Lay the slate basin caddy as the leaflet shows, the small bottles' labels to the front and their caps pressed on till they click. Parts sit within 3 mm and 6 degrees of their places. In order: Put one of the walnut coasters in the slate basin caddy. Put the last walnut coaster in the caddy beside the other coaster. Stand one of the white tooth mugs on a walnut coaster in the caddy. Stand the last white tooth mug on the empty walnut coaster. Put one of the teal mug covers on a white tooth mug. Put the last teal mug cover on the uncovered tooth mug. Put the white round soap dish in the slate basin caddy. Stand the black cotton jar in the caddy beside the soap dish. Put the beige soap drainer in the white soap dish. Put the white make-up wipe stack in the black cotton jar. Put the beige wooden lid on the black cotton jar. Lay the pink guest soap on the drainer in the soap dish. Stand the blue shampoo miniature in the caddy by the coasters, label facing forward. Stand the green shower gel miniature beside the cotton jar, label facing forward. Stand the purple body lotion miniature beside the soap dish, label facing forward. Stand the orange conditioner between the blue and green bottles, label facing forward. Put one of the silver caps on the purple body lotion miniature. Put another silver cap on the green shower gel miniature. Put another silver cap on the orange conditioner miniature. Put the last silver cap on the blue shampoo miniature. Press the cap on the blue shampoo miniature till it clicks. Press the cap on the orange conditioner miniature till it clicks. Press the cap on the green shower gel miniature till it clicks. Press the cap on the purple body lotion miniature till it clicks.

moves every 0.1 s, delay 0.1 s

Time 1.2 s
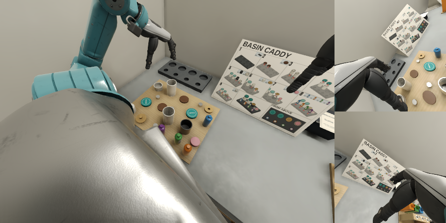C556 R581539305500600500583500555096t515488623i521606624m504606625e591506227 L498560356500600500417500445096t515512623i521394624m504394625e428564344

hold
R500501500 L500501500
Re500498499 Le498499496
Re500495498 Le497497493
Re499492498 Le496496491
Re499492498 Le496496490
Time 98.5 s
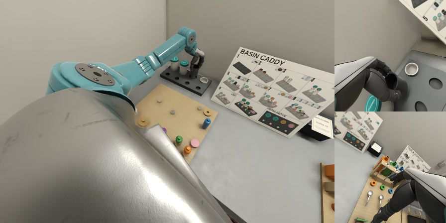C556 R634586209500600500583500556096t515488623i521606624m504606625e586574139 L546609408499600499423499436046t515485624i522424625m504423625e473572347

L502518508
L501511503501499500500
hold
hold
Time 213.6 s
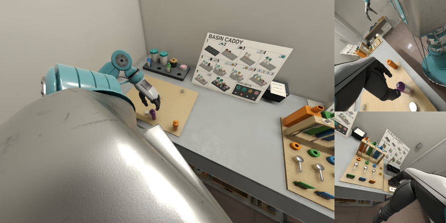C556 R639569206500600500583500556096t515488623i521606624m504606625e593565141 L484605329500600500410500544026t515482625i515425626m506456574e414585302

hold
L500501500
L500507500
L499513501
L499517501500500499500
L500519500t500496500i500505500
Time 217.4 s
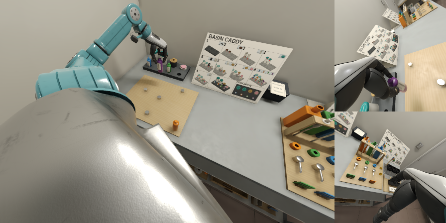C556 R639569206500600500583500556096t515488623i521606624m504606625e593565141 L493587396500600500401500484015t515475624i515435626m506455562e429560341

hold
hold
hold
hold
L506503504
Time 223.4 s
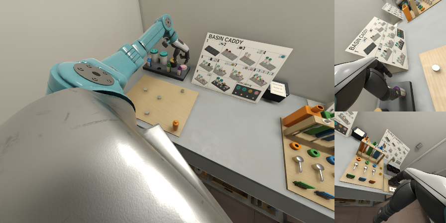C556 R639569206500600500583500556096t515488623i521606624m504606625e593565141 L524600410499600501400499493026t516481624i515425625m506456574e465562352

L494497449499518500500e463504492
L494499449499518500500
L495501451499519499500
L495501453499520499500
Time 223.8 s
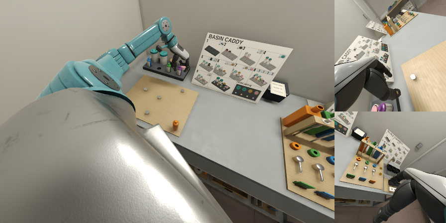C556 R639569206500600500583500556096t515488623i521606624m504606625e593565141 L522599392499600502401499516026t516481624i515425625m506456574e450564349

L495500454498520500500
L495500454498520500500
L495500455499520500500
L495500455499520500500
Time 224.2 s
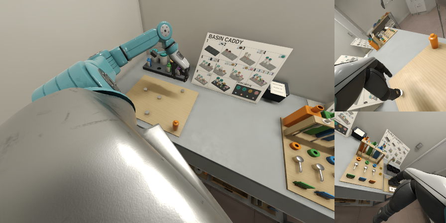C556 R639569206500600500583500556096t515488623i521606624m504606625e593565141 L519599369500600501412499547026t516481624i515425625m506456574e442563346

L495500454499519500500
L495500454499519500500
L495500454499520500500
L495500454499520500500
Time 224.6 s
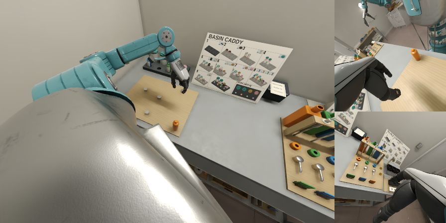C556 R639569206500600500583500556096t515488623i521606624m504606625e593565141 L517599350500600501428499570026t516481624i515425625m506456574e438563345

L495501452499518500500
L494501451499517500500
L494502450499518500500
L495504452499518500500
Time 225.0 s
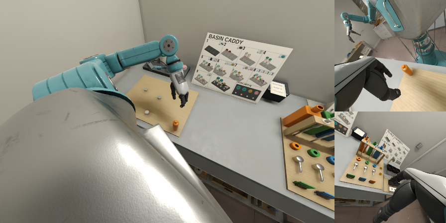C556 R639569206500600500583500556096t515488623i521606624m504606625e593565141 L515599329500600500450500587026t516481624i515425625m506456574e437565344

L496507460500519500500
L497509471500517500500
L498512483499511500500
L499512492499505500500
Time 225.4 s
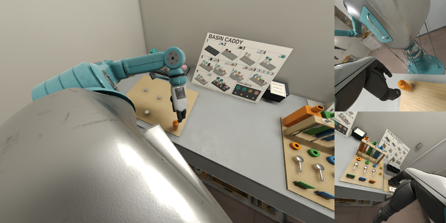C556 R639569206500600500583500556096t515488623i521606624m504606625e593565141 L513602314500600501473499596026t516481624i515425625m506456574e441570343

L499507497499502500500
hold
hold
L501507501
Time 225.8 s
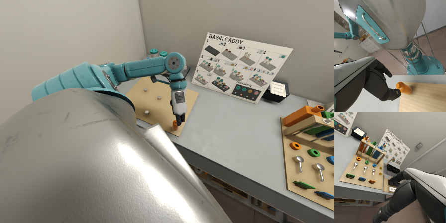C556 R639569206500600500583500556096t515488623i521606624m504606625e593565141 L513605313500600500476500597026t516481624i515425625m506456574e442572342

L501514501
L500518500
L500519500t500497500i500502500
L500517500501500500500t500495500i500504500
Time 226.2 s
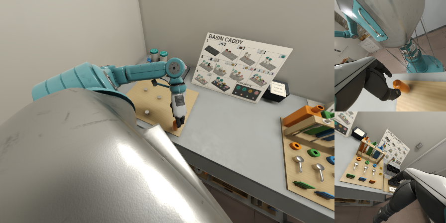C556 R639569206500600500583500556096t515488623i521606624m504606625e593565141 L513611313500600499476500597026t516481624i515425625m506456574e442573341

L500514501
L500509500t500496500i500504500
Lt500496500i500504500
Li500504500
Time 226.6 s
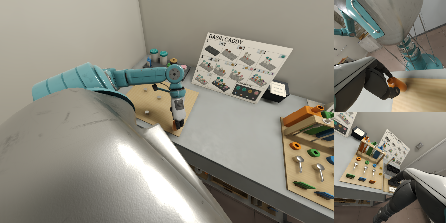C556 R639569206500600500583500556096t515488623i521606624m504606625e593565141 L513616313500600500476500597018t516476624i515429625m506456574e441575340

Lt500496500i500504500
Lt500496500i500504500
Lt499499500i500501500
Lt500495499i501505499m500500499
Lt500492498i501508498m500500497
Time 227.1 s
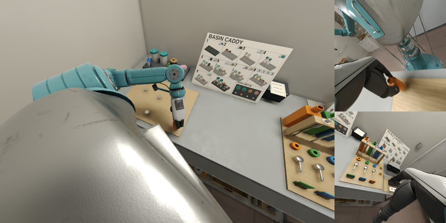C556 R639569206500600500583500556096t515488623i521606624m504606625e593565141 L513616313500600500476500597015t515474625i515432626m506456574e441575340

hold
Lt501490498i501509498m500500497
L500498500t501491498m500500497
L500490500m500500497
L500481501i501509498m500500497
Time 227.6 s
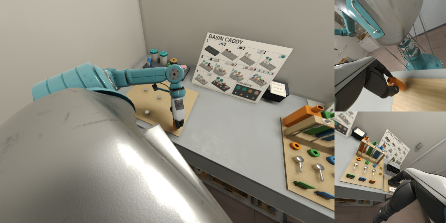C556 R639569206500600500583500556096t515488623i521606624m504606625e593565141 L513616313500600500476500597013t515473624i516433625m507456570e441575340

L500470501
L499463503m500500497
L498460508
L497463514500498501500
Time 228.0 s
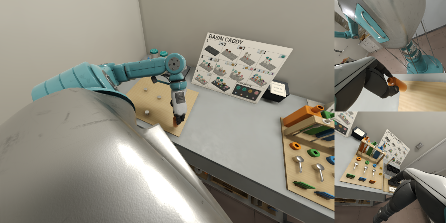C556 R639569206500600500583500556096t515488623i521606624m504606625e593565141 L513604314500600501476499597013t515473624i516433625m507456567e442571343

L497470517499494500500m500500497
L496479519499488500500
L495485520500484500500
L495489520500481500500e479486495
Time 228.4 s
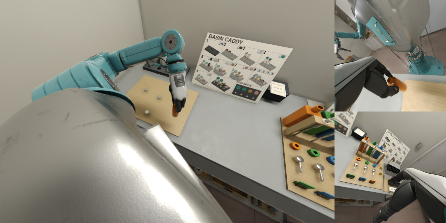C556 R639569206500600500583500556096t515488623i521606624m504606625e593565141 L512591320500600500467500594013t515473624i516433625m507456564e440563346

L496492522500480500500
L495494525500480500500
L494496528500481500500
L494497529500481500500
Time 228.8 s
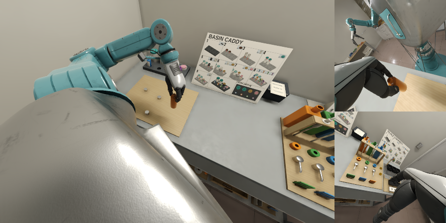C556 R639569206500600500583500556096t515488623i521606624m504606625e593565141 L510587330500600500442500581013t515473624i516433625m507456563e432560343

L494498530501480501500
L494500530501480501500
L494500530500481500500
L494500530500481500500
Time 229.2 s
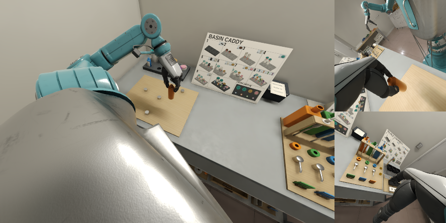C556 R639569206500600500583500556096t515488623i521606624m504606625e593565141 L507586343500600500421500561013t515473624i516433625m507456563e429565339

L493500530501481500500
L494500530501480500500
L494500530500480500500
L494500530500481500500
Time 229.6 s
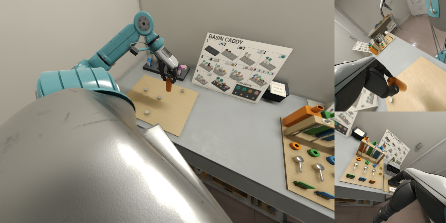C556 R639569206500600500583500556096t515488623i521606624m504606625e593565141 L505586354500600500408500540013t515473624i516433625m507456563e427568336

L494500530501481500500
L494500530501480500500
L494500530500480500500
L493500530500481500500
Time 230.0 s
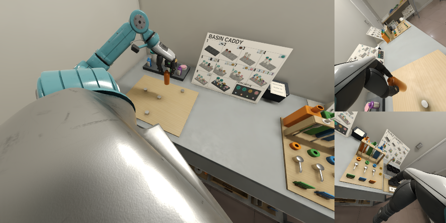C556 R639569206500600500583500556096t515488623i521606624m504606625e593565141 L502586368500600500400500509013t515473624i516433625m507456563e427568335

L494499531501481500500
L494499530501480501500
L494499530501480500500
L494500530500481500500
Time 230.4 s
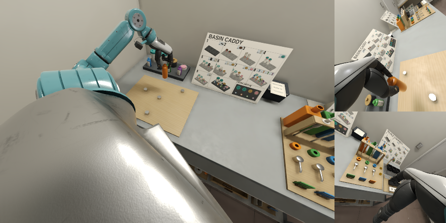C556 R639569206500600500583500556096t515488623i521606624m504606625e593565141 L499586381500600500402500480013t515473624i516433625m507456563e427567336

L494500530500481500500
L493500530501480500500
L493500530501480500500
L494500530500481500500
